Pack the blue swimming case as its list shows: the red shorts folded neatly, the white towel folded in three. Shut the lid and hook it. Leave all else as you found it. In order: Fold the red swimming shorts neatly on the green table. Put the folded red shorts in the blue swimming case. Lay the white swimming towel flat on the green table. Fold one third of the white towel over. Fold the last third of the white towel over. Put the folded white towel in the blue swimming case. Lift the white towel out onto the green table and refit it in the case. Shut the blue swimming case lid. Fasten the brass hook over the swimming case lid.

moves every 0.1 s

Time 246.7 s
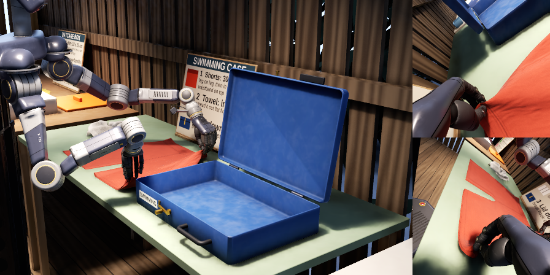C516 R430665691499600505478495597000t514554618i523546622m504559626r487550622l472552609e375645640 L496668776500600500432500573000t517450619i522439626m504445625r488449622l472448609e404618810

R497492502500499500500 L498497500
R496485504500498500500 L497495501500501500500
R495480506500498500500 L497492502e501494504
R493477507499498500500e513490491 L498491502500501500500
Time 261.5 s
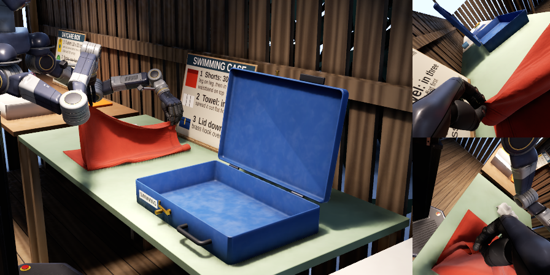C516 R379617764508599489450513586000t514555618i523546622m504559626r487550622l472552609e389600683 L460651826512598482444522580000t517450619i522439626m504445625r488449622l472448609e366620861

R485522520497498498500 L496506506497500498500
R485524521497498498500 L495506506497500497500
R485526521497499498500e504506518 L495507506497500497500
R485527521498499498500e503506519 L495507507496500498500
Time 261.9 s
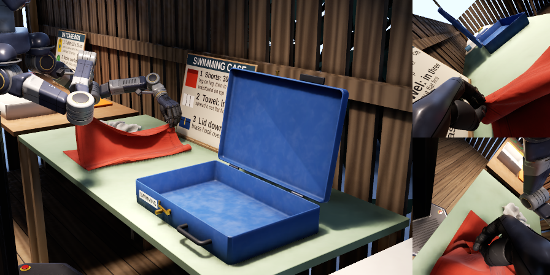C516 R373626773510598485449518584000t514555618i523546622m504559626r487550622l472552609e392602692 L459654829516596478445527579000t517450619i522439626m504445625r488449622l472448609e363624861

R484527522498499498500e503506521 L495508507496500498500
R484528522497499498500e503506525 L495508506496500497500
R484528522497499498500e502506527 L495508507496499497500
R484527522497499498500 L495508507495500497500
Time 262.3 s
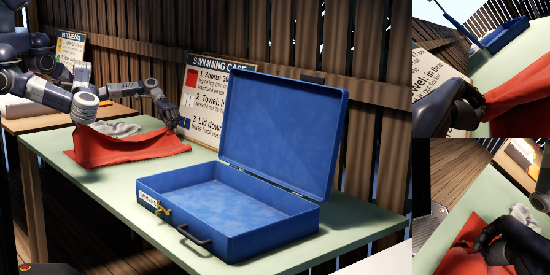C516 R366641784514597480448524582000t514555618i523546622m504559626r487550622l472552609e393605703 L457659832520594472446535577000t517450619i522439626m504445625r488449622l472448609e360627860

R484526522497498498500 L495508507495500496500
R484527522497498498500 L495509507496500497500
R485526521497499497500 L495508507496500497500
R486525520497499497500 L495508506495500497500
